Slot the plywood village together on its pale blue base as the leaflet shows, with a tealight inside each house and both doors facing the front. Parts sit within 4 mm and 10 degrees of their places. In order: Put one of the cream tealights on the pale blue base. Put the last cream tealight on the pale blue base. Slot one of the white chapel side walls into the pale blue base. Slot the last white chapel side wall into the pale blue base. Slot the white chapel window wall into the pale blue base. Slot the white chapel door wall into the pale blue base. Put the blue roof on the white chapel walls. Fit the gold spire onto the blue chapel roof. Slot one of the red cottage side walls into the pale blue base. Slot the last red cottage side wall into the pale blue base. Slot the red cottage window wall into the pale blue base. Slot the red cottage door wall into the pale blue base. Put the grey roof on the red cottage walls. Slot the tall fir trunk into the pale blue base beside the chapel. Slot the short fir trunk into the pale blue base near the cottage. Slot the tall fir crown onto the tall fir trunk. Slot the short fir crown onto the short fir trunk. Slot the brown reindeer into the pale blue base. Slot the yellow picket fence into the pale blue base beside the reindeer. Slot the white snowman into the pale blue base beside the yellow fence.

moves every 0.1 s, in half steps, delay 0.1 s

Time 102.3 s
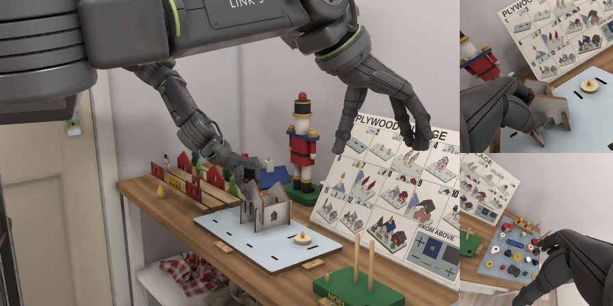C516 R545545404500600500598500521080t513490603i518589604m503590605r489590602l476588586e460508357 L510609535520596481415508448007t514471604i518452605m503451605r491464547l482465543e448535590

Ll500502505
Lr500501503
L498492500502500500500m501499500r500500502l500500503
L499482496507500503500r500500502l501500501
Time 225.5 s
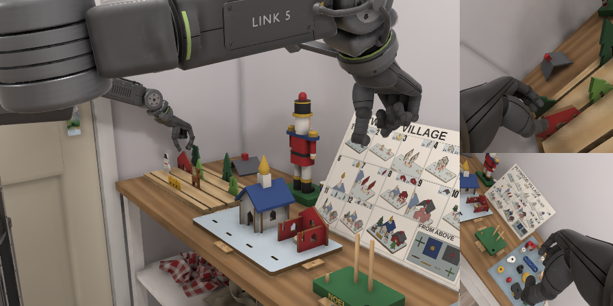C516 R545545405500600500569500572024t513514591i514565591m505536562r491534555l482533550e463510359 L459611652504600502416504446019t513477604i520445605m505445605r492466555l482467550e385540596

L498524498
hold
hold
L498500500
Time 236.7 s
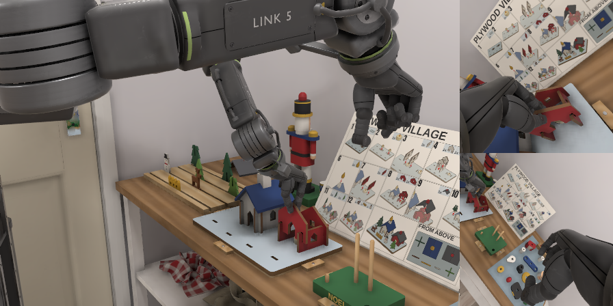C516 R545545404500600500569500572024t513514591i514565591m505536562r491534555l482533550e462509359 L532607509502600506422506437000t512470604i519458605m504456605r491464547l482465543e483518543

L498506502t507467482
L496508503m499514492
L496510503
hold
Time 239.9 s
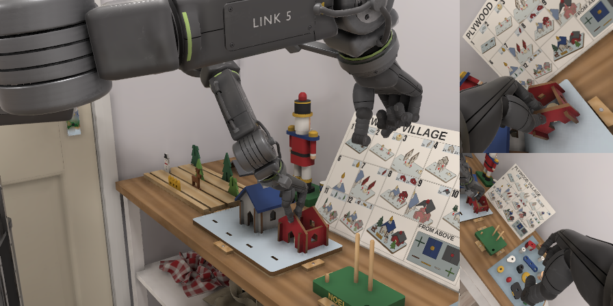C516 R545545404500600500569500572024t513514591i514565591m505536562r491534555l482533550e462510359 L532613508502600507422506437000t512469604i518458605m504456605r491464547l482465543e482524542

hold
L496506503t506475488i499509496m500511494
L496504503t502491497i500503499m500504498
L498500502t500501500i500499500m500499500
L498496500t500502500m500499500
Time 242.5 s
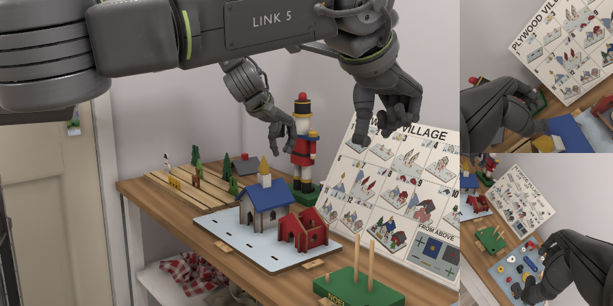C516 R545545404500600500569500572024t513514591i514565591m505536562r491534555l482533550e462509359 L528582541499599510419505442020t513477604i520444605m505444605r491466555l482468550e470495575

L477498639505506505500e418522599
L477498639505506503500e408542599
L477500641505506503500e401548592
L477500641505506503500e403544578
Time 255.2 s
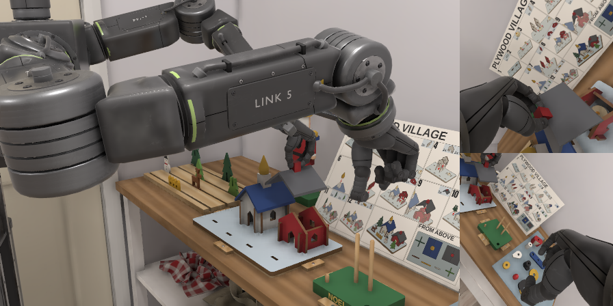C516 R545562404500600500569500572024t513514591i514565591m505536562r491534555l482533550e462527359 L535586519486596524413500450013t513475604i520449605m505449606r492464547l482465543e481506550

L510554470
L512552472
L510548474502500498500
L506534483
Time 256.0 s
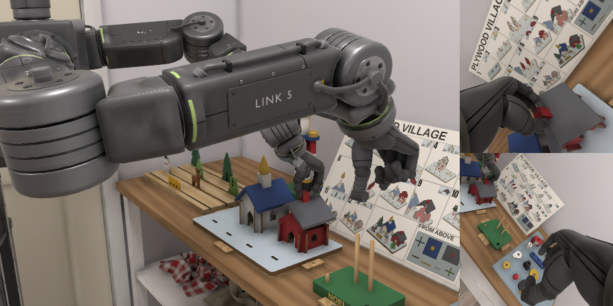C516 R545562404500600500569500572024t513514591i514565591m505536562r491534555l482533550e462527359 L538600512487596525413501450013t512475604i520449605m505449606r492464547l482465543e484518541

L498498500
L498502500t501482494i499508498m500510496
L498510502500498502500t501478492i499510497m500511495
L499518504i499511496m500512494
L499522504t501477491
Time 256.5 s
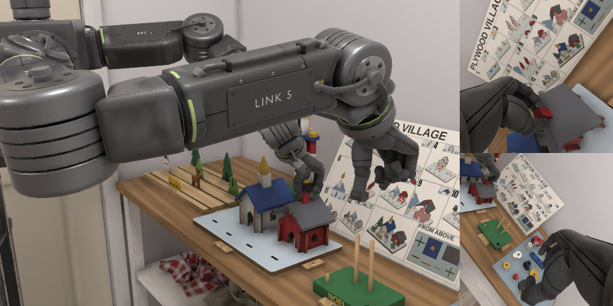C516 R545562404500600500569500572024t513514591i514565591m505536562r491534555l482533550e462527359 L539601511486596525414501449013t512475604i520449605m506449606r492464547l482465543e484518541

L498522502t502477491
L498518502
L498514502
Re504500501 L496512503e500522500
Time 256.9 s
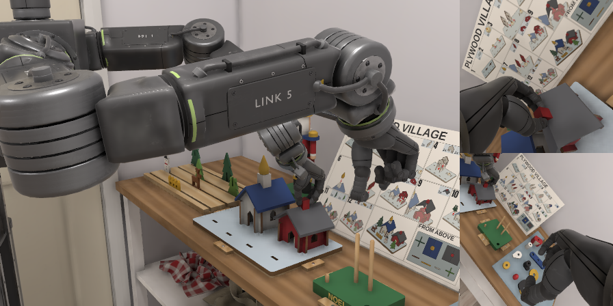C516 R545562404500600500569500572024t513514591i514565591m505536562r491534555l482533550e462527359 L539605512486596525414501449012t512475604i520450605m507450605r492464547l482465543e485521540

L496512503e501526504
L496512503500500500500e500520502
Lt504477491i498509497m498511496
hold
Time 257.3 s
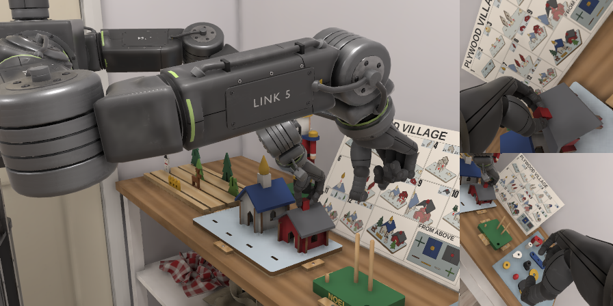C516 R545562404500600500569500572024t513514591i514565591m505536562r491534555l482533550e463527359 L539605512486596525414501449012t512475604i520450605m507450605r492464547l482465543e484523540

hold
hold
L495510507
L493512509
hold
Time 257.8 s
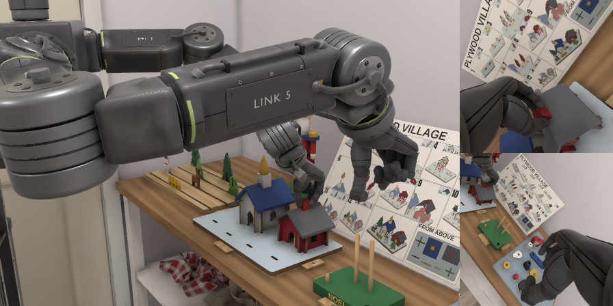C516 R545562404500600500569500572024t513514591i514565591m505536562r491534555l482533550e463527359 L539605512486596526414501449012t512475604i520450605m506450605r492464547l482465543e484524540

hold
hold
L493512507
L493514509
hold
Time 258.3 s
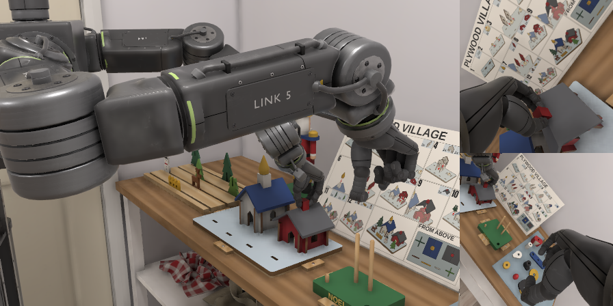C516 R545562404500600500569500572024t513514591i514565591m505536562r491534555l482533550e463527359 L538606512486596525414501449012t513475604i520450605m506450605r492464547l482465543e484524541

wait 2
Lt503482494i499508497m499508496
Lt501494498i500503499m500503499
Lt500501500i500499500m500499500
Lt500501500i500499500m500499500
Lt500502500i500498500m500498500
Lt500503501i500498500m500498500
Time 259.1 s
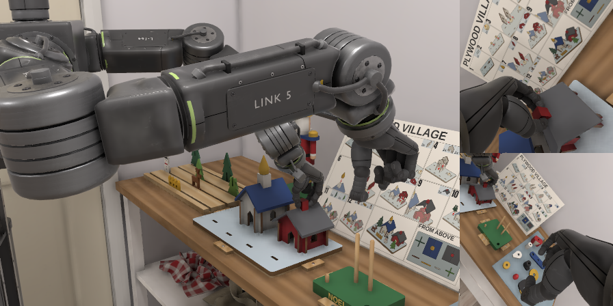C516 R545562404500600500569500572024t513514591i514565591m505536562r491534555l482533550e463527359 L538606512486596525414501449015t512475603i520447605m506448605r492464547l482465543e484524541

Lt501507501i500494500m500493500r500500501l500501501
Lt501512501i500492500m500490500r500501504
Lt501513501m500492500r500501503l500501503
Lt501512501r500501506l500501503
L495506505t501510501r500501504l501501505
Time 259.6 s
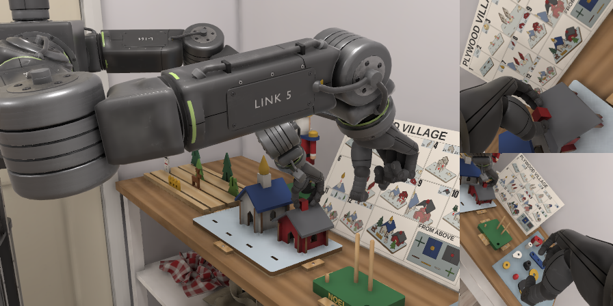C516 R545562404500600500569500572024t513514591i514565591m505536562r491534555l482533550e463527359 L538606513486596525414501449028t512481603i520440605m506439606r492465550l482466544e484524541

L494492503t501508501r500501504
L496476501t501507502r500500502l501500503
L498460500
L498450500t500497500l500500501
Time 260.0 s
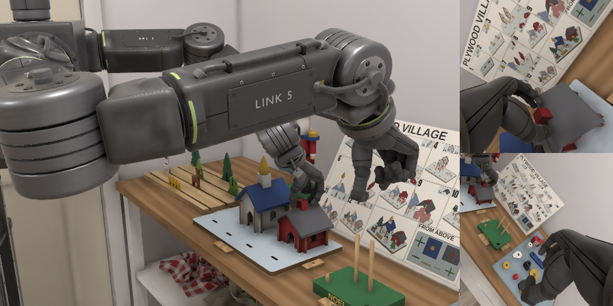C516 R545562404500600500569500572024t513514591i514565591m505536562r491534555l482533550e463527359 L538605513486596525414500449038t513489604i520439605m506438606r492466555l482467549e484523542

L496462499t499493499l500500501
Lt499493499
hold
Lt500498500
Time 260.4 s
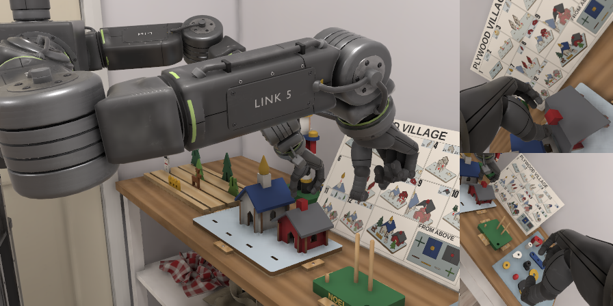C516 R545562404500600500569500572024t513514591i514565591m505536562r491534555l482533550e462527359 L538599512486596525414501449034t513485604i520439605m506438606r492466555l482467550e484519543

hold
Lt500499500
L494482511t500496500i499505500m499506500e498478502
L488454526t500495500e492442513
L479426548498500498500m500506500e484422539
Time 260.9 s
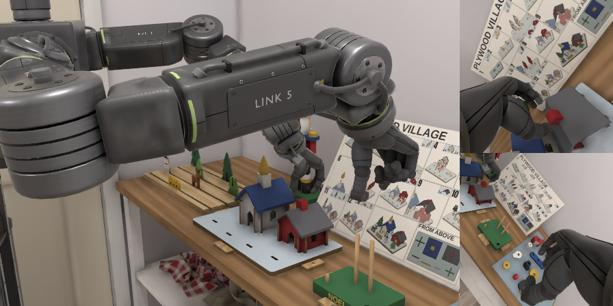C516 R545562404500600500569500572024t513514591i514565591m505536562r491534555l482533550e462527359 L538598513486596525414501449031t513483604i520440605m506439606r492466555l482467550e484518543

L467408566t500496500i500502500e470414567
L458410585496498499500t500494499i500503500m500504499e459418587
L449426605495498497500t500499500i500501500m500500499e447416591
L443452618495498497500t500494499i500503500m500503499e438430596
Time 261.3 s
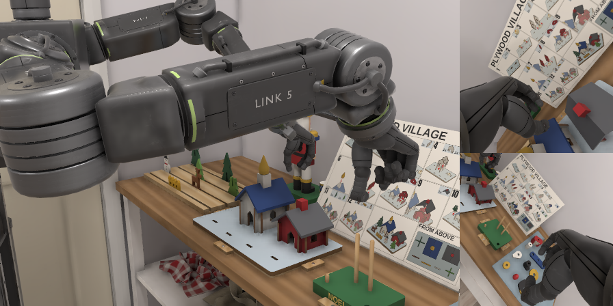C516 R545562404500600500569500572024t513514591i514565591m505536562r491534555l482533550e462527359 L534585522487596524414501449020t513477604i520444605m505445605r492466555l482467550e480504553

L438474627493498497500t500501500i500499500m500498500e431450604
L437490631493500497500e424480615
L437496633493498497500t500503501e415498620
L435500633495498497500e408508615
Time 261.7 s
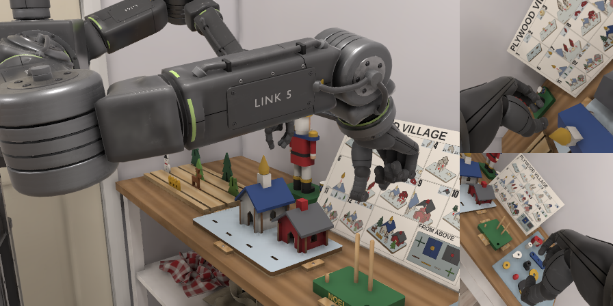C516 R545562404500600500569500572024t513514591i514565591m505536562r491534555l482533550e462527359 L525579542490597521414502449018t513475604i520445605m505445605r492466555l482467550e468495570

L437500631495498497500e396522615
L437500629495500497500e380546617
L437500629493500497500e364572616
L437500631493500495500e352590603
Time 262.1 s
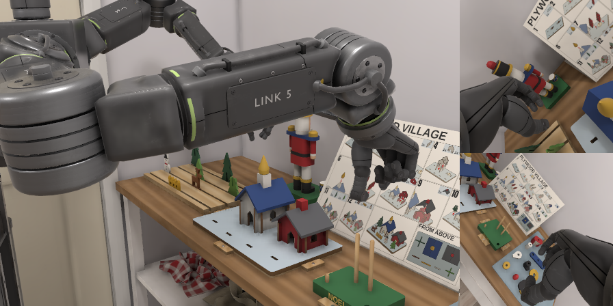C516 R545562404500600500569500572024t513514591i514565591m505536562r491534555l482533550e462527359 L514579563492598517415502448020t513477605i520444605m505444605r492466555l482467550e451498590

L435500633495498495500e345596584
L436500635495498495500e344594562
L435500633495498495500
L435500633
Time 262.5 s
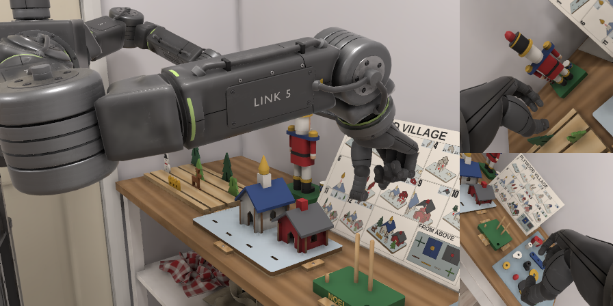C516 R545562405500600500569500572024t513514591i514565591m505536562r491534555l482533550e462527359 L504579585494599513415502448020t513477605i520444605m505444605r492466555l482467550e425513606

L435500633495498497500
L437500633495498495500
L437500631495498495500
L437498631495498495500
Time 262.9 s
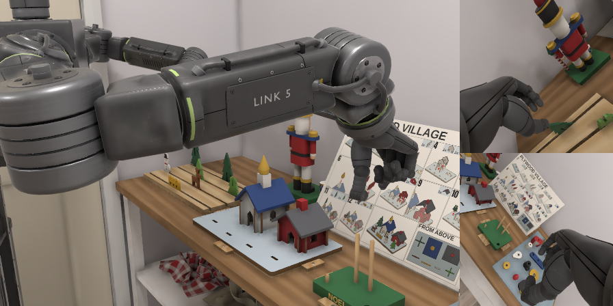C516 R545562405500600500569500572024t513514591i514565591m505536562r491534555l482533550e462527359 L494579607497599510415502447020t513477605i520444605m505444605r492466555l482467550e403523608

L437498631495498495500
L437500631495500495500
L439502629495500495500
L441510620
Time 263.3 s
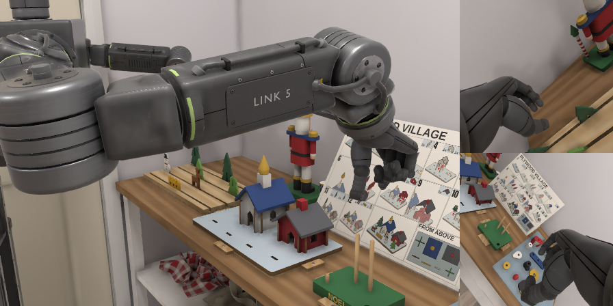C516 R545562405500600500569500572024t513514591i514565591m505536562r491534555l482533550e463527359 L483579631500600506415503447020t513477605i520444605m505444605r492466555l482467550e388528605

L446524609497498496500
L454540594497498496500e498508498
L461554577
L471560561
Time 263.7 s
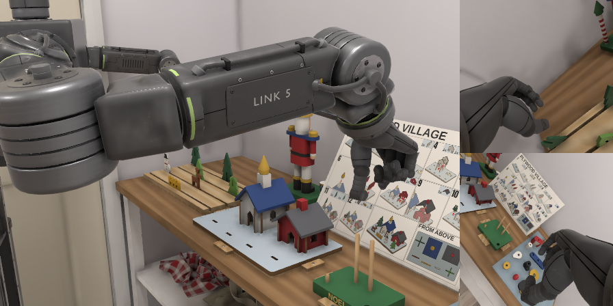C516 R545562405500600500569500572024t513514591i514565591m505536562r491534555l482533550e463527359 L474584649502600503416503446020t513477605i520444605m505444605r492466555l482467550e386529605

L475566550500500498500
L478568542e532484511
L480570539
L479568538500500498500
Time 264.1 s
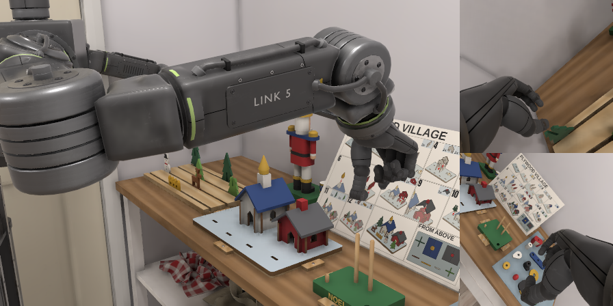C516 R545562405500600500569500572024t513514591i514565591m505536562r491534555l482533550e463527359 L471594657503600502416504446020t513477605i520444605m505444605r492466555l482467550e389528606

L481564535
L484550529500498498500
L491528520
L495512509
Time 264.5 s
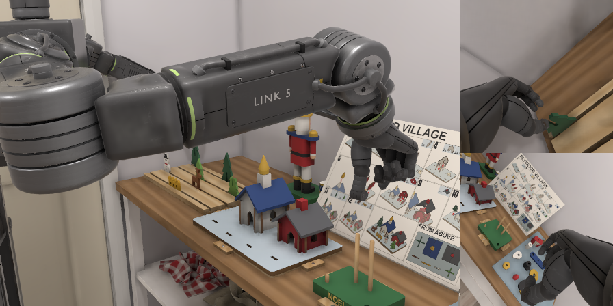C516 R545562405500600500569500572024t513514591i514565591m505536562r491534555l482533550e463527359 L468606663504600502416504446020t513477605i520444605m505444605r492466555l482467550e398527607

hold
hold
L498498498
hold
hold
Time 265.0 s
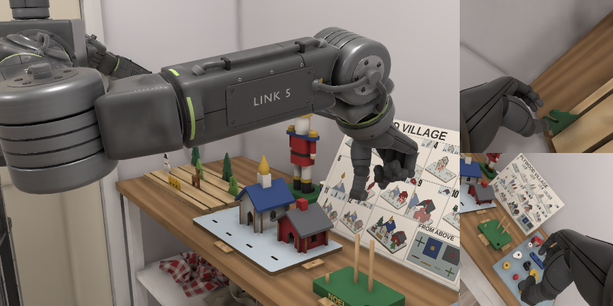C516 R545562405500600500569500572024t513514591i514565591m505536562r491534555l482533550e463527359 L467607664504600502416504446020t513477605i520444605m505444605r492466555l482467550e398527608

hold
L499498496
hold
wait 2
L498498498
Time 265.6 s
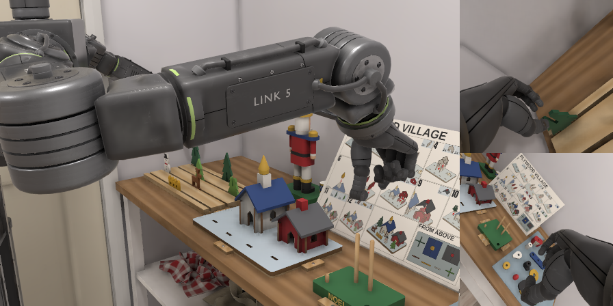C516 R545562405500600500569500572024t513514591i514565591m505536562r491534555l482533550e463527359 L467607663504600502416504446020t513477605i520444605m505444605r492466555l482467550e398527607

hold
L498500498
L498516498
L498534500500500502500
L498548500e534514499
L498554500e534522499
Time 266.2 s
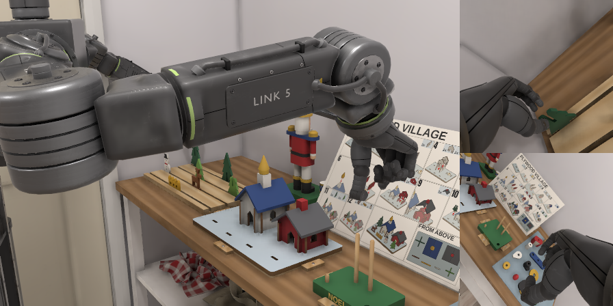C516 R545562405500600500569500572024t513514591i514565591m505536562r491534555l482533550e463527359 L467609663504600502416504446020t513477605i520444605m505444605r492466555l482467550e400527608

L498554500
L498548498
L498534498
hold
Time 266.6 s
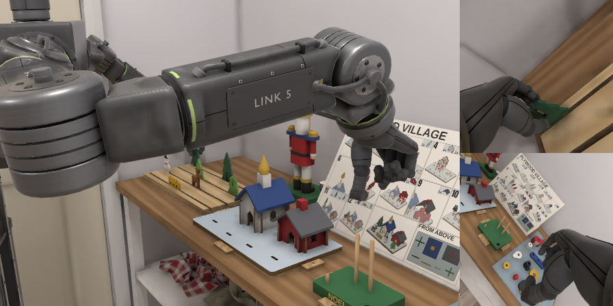C516 R545562405500600500569500572024t513514591i514565591m505536562r491534555l482533550e463527359 L467618663503600502416503446020t513477605i520444605m505444605r492466555l482467550e405531608

hold
hold
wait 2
Lt500494500i500504500m500504500
hold
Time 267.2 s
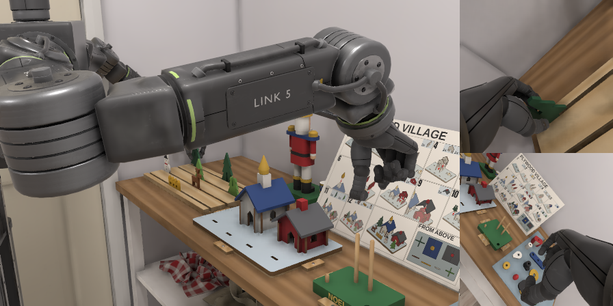C516 R545562405500600500569500572024t513514591i514565591m505536562r491534555l482533550e463527359 L467620663503600502416504446020t513477605i520444605m505444605r492466555l482467550e406532608

Lt500494500i500505500m500504500
Lt500494500i500505500m500504500
Lt500495500i500505500m500504500
Lt500495500i500505500m500504500
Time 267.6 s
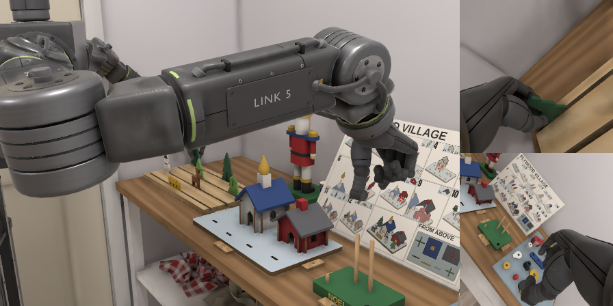C516 R545562405500600500569500572024t513514591i514565591m505536562r491534555l482533550e463527359 L467620663503600502416504446007t513470605i520450605m505449605r492466555l482467550e406532608

Lt500494500i500505500m500505500
Lt500499499i500500499m500505500
Lt500495498i500502499m500501499
L498500498t501489496i499505498m500502498r500500499l500500499
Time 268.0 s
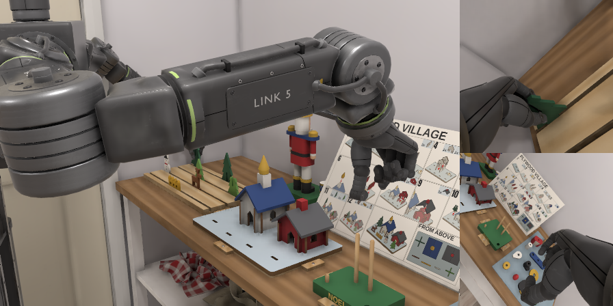C516 R545562405500600500569500572024t513514591i514565591m505536562r491534555l482533550e463527359 L467620663503600502416504446003t513468606i520453606m505453606r492466555l482467550e406532608

Lt501483494i499508498m499504497r500500497l500500498
Lt502483494i498509497m499507497
L498494498l501500498
L498486498r500500498l501500498
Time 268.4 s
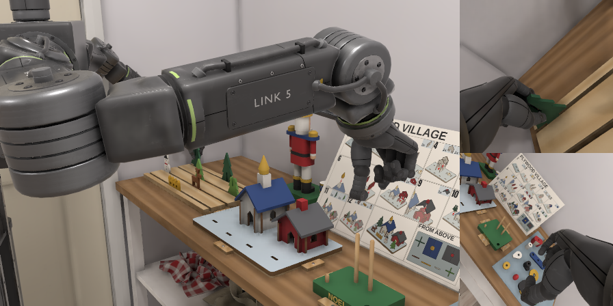C516 R545562405500600500569500572024t513514591i514565591m505536562r491534555l482533550e463527359 L467620663503600502416504446001t513467605i521453606m505452605r492466553l482467548e406532608

L500476500r500500498
L500470500r500500498l500500498
L498464498
L498462498r500500498l500500498
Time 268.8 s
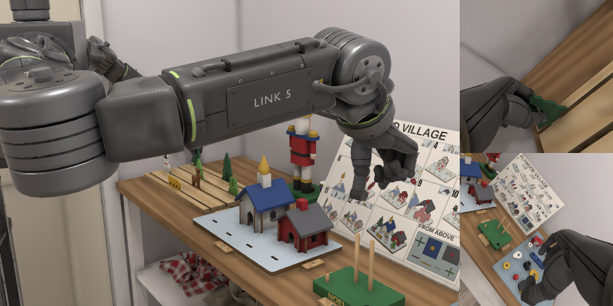C516 R545562405500600500569500572024t513514591i514565591m505536562r491534555l482533550e463527359 L467617663503600502416504446001t513466605i520453606m505452605r492466551l483467546e404530608

L498466498
hold
Lt501485494m500507496r500499498l500499499
hold
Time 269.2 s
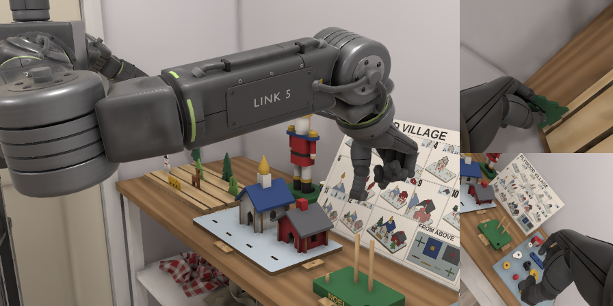C516 R545562405500600500569500572024t513514591i514565591m505536562r491534555l482533550e463527359 L467612663503600502416504446001t513466605i520453606m505452605r492466549l482467545e401529608

hold
hold
L504470483
L511444464498500498500r499499499l500499499e455484495
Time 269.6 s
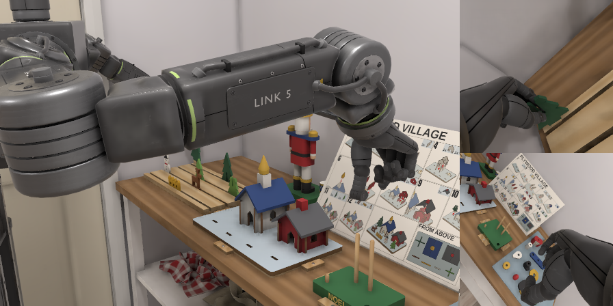C516 R545562405500600500569500572024t513514591i514565591m505536562r491534555l482533550e463527359 L467612663503600502416504446001t513466605i520453606m505452605r492465548l482466544e401529608

L518422443e438484493
L523418428e438486491
R498500498 L529430413502498498500e448490492
L536448402501498496500
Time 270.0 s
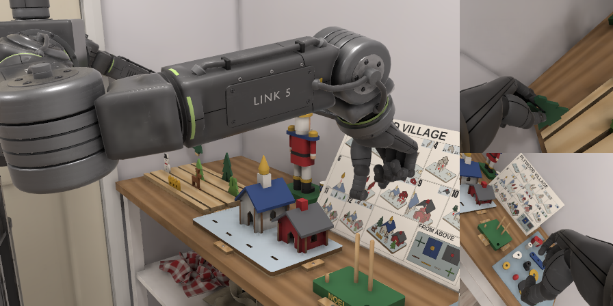C516 R545562405500600500569500572024t513514591i514565591m505536562r491534555l482533550e463527359 L470602655504600501416503446001t513466605i520453606m505452605r491464547l482465543e392526607

L540468391499498496500
L541484386497500496500
L541494385497500496500
L541498383497500496500
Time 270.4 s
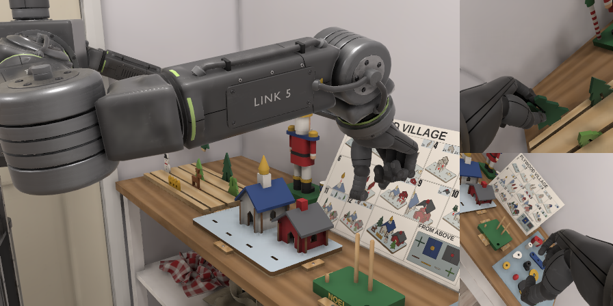C516 R545562405500600500569500572024t513514591i514565591m505536562r491534555l482533550e463527359 L477595638505600501417505445001t513466605i520453606m505452605r491464547l482465543e388525605

L541498383497500494500
L541498383
L541500383497500496500
L541500383497498496500
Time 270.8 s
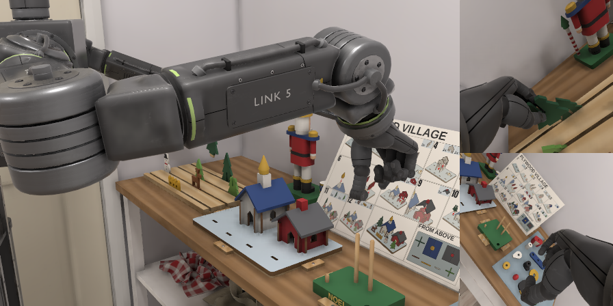C516 R545562405500600500569500572024t513514591i514565591m505536562r491534555l482533550e463527359 L485595617508600500417507445001t513466605i520453606m505452605r491464547l482465543e392525607

L541500383497498496500
L541498383497500496500
L541498383497500496500
L539500383497500496500e589504503
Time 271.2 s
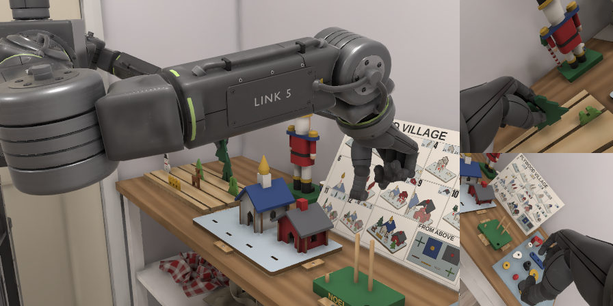C516 R545562405500600500569500572024t513514591i514565591m505536562r491534555l482533550e463527359 L491595600509600499417507444001t513466605i520453606m505452605r491464547l482465543e400526608

L538506389497500496500e595502498
L537512395497500496500
L531524408497500496500
L526536421
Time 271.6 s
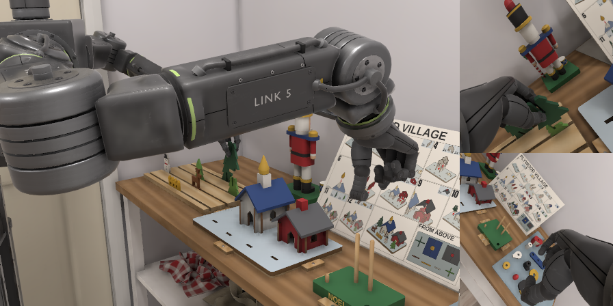C516 R545562405500600500569500572024t513514591i514565591m505536562r491534555l482533550e463527359 L499597579511599498418508444001t513466605i520453606m505452605r491464547l482465543e419527607

L521544436498500498500
L517550449
L512552460
L511552466500500498500e552524480
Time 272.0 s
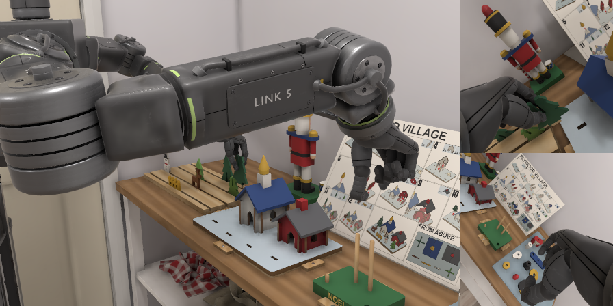C516 R545562405500600500569500572024t513514591i514565591m505536562r491534555l482533550e462527359 L503604568512599497418509444001t513466605i520453606m505452605r491464547l482465543e430532605

L508550471
L508546472
L503532481
hold
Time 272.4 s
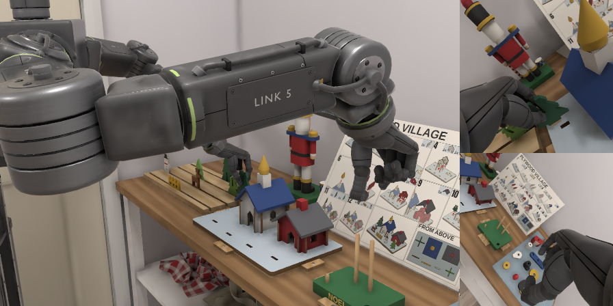C516 R545562405500600500569500572024t513514591i514565591m505536562r491534555l482533550e462527359 L505612564513599497418509444001t513466605i520453606m505452605r491464547l482465543e435535602

hold
L498500498
hold
hold
hold
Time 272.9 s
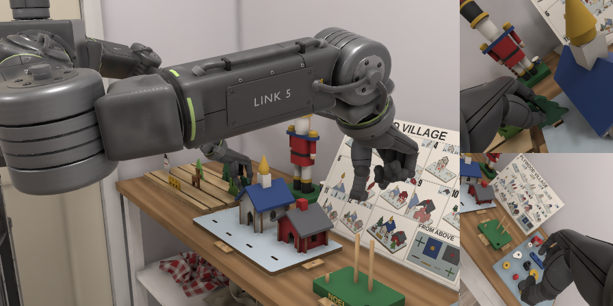C516 R545562404500600500569500572024t513514591i514565591m505536562r491534555l482533550e462527359 L505614562513599497418509444001t513466605i520453606m505452605r491464547l482465543e437536601

hold
L499500504
hold
hold
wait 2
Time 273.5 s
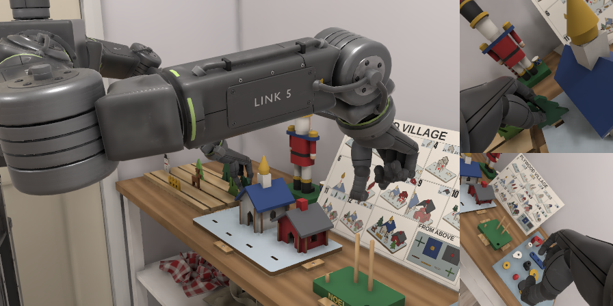C516 R545562405500600500569500572024t513514591i514565591m505536562r491534555l482533550e462527359 L506614563513599497418509444001t513466605i520453606m505452605r491464547l482465543e437536601

L498506500498500498500
L498512500498498498500
L498518500
L498518500
hold
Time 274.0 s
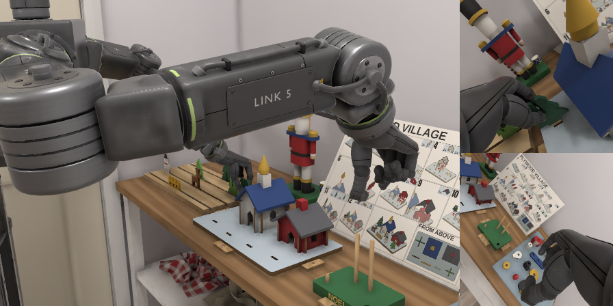C516 R545562405500600500569500572024t513514591i514565591m505536562r491534555l482533550e462527359 L506616563513599497418509443001t513466605i520453606m505452605r491464547l482465543e437538601

hold
hold
hold
Lt502479491i497512495m499510495
L498502500t503475488i497514494m499512494
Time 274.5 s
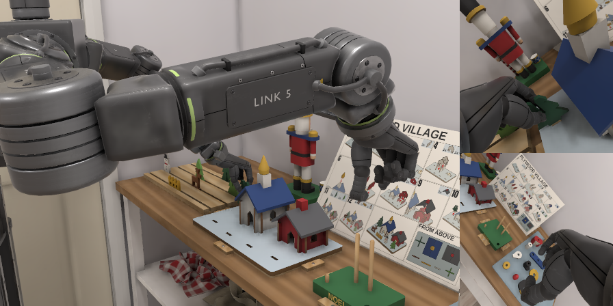C516 R545562404500600500569500572024t513514591i514565591m505536562r491534555l482533550e462527359 L506617563514599497418509443001t513466605i520453606m505452605r491464547l482465543e437538601

L498504500i497514493m499513493r500499500
L498508500t503474487
L498512500
L498512500
